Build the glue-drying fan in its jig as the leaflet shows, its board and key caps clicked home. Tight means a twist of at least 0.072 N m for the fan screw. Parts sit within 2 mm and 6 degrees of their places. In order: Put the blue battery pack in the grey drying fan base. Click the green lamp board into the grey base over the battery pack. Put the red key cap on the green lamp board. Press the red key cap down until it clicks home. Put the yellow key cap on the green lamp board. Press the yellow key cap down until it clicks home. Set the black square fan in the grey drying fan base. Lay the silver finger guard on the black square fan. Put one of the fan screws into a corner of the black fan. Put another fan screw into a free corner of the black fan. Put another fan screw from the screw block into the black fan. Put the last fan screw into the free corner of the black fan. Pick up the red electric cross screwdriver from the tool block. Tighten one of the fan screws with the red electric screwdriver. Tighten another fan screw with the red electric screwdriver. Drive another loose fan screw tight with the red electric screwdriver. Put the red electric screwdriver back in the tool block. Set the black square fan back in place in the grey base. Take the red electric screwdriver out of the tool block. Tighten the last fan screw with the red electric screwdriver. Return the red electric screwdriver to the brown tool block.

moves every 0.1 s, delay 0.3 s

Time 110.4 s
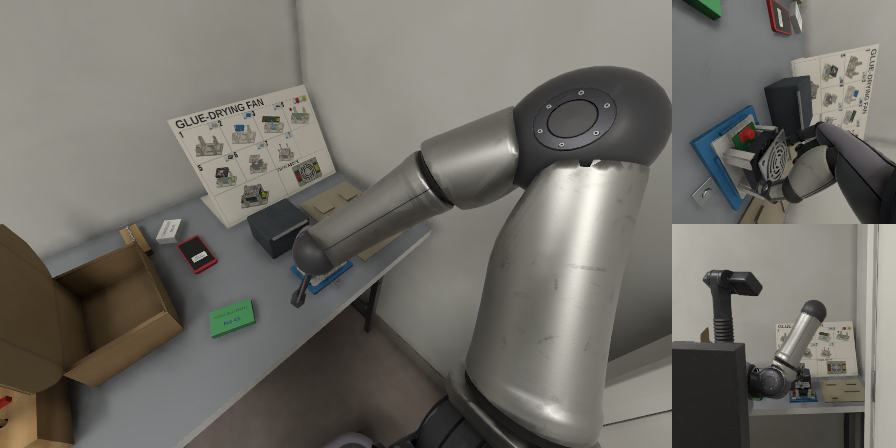C544 R495613342539585535433500574036t513510605i512579606m505537556r491535550e547523295 E473544

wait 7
R499500499500500499500
R499502499499500499500t499504499i501495500
R498504499
R499505499499500499500
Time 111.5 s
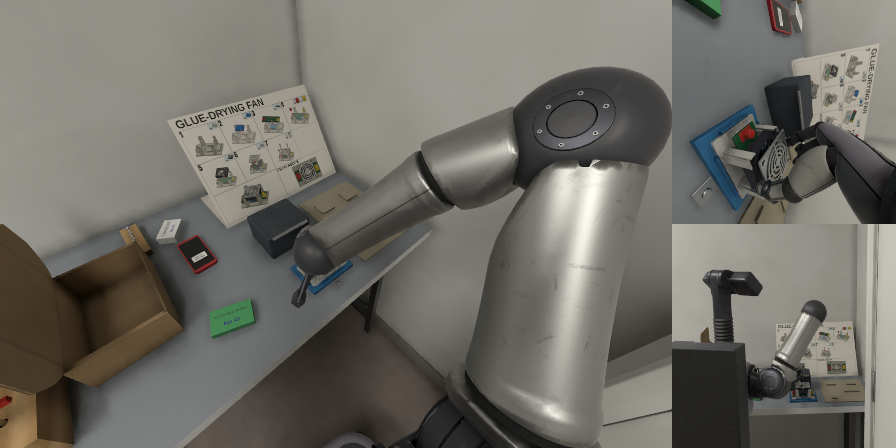C544 R495613342539585535432500574036t513510605i512579606m505537556r491535550e547523295 E473544

R499505499
R499505499
R499505499
hold
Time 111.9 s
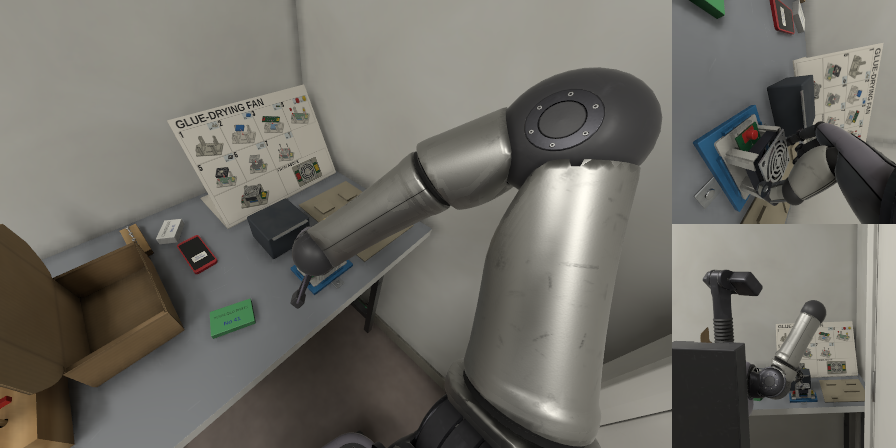C544 R495615342540585534433502574036t512509604i513578606m505537556r491535550e546523296 E473544

R500501499
hold
hold
Rt501504500i500496501
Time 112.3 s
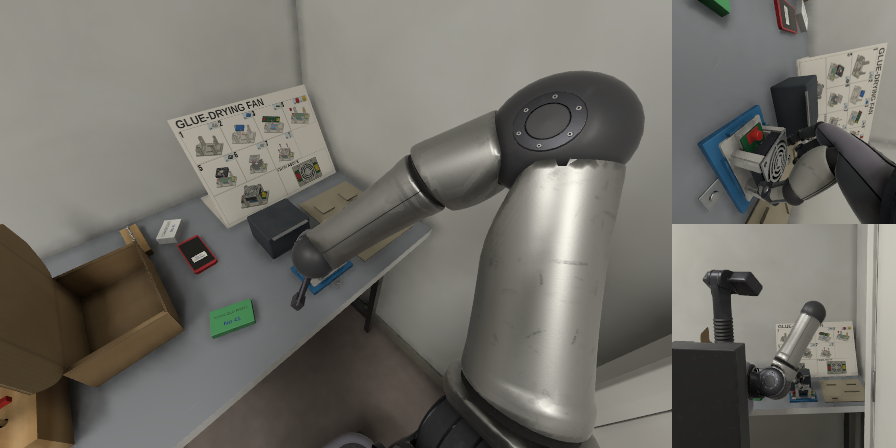C544 R495616342540585534433502574036t512510604i513578606m505537556r491535550e545524297 E473544

R500499499t500502500i500498500
R500498500t500499500i500501500
R499498500t500498500i500502500
R499497500t500496500i500503500
R499496499t500495500i500503500
R499491499t500491500m500500502r500500502
R499487499t501492500i500499500m500500504r500499504
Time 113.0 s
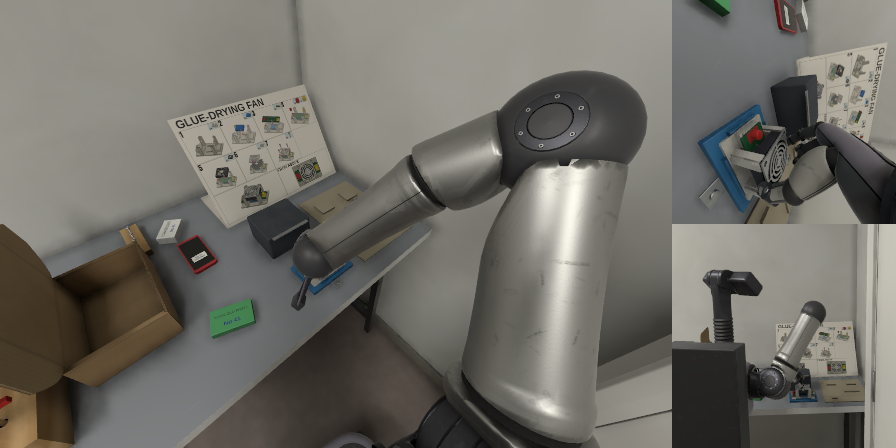C544 R495616342540585534433502574038t511508604i513581606m505537556r491535550e545524297 E473544

R499484499i500497500m500500505r500499504
R499484499r500499503
R499487499m500500502r500500502
R500491499m500500501
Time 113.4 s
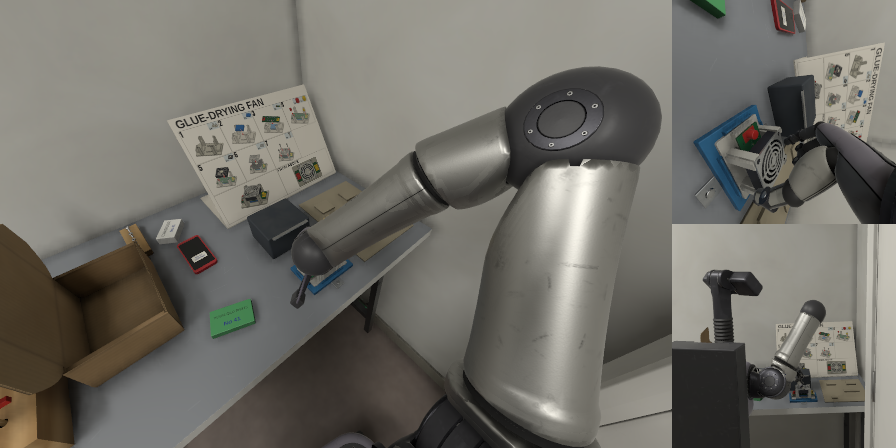C544 R495613342540585534433502574047t512500604i513582606m505537559r491534552e546522294 E473544

Rm500500501
hold
R499499500
hold
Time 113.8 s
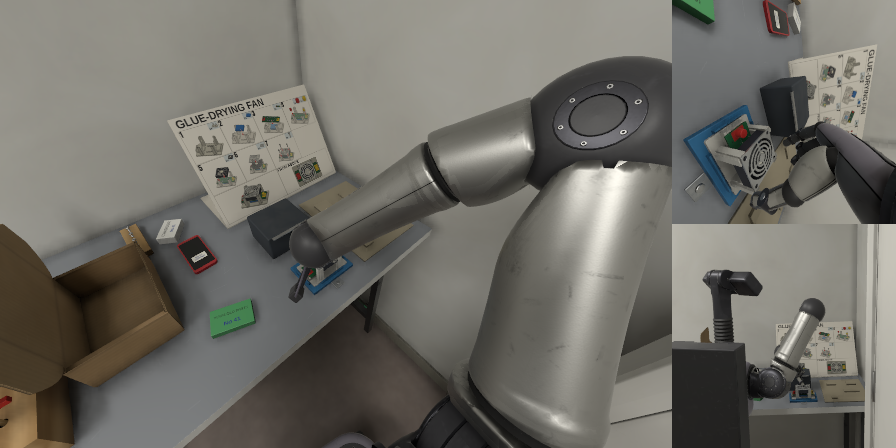C544 R495609342540585534433502574048t512498604i513581605m505537562r491534555e548521292 E473544

hold
hold
R499497499
R500491499e502493501
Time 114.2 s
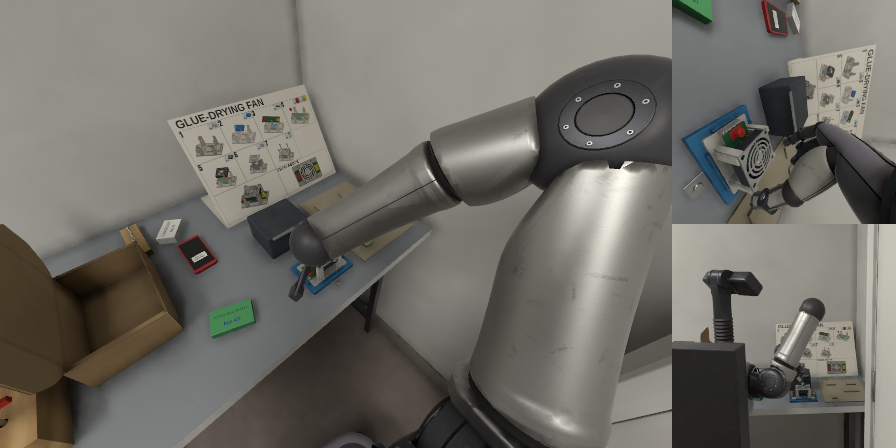C544 R495609342540585534433502574048t512498604i513581605m505537562r491534555e548521292 E473544

R500482499e502484501
R500474499e502476500
R499468499e502472497
R499468499e502472497
R499471499e501473498
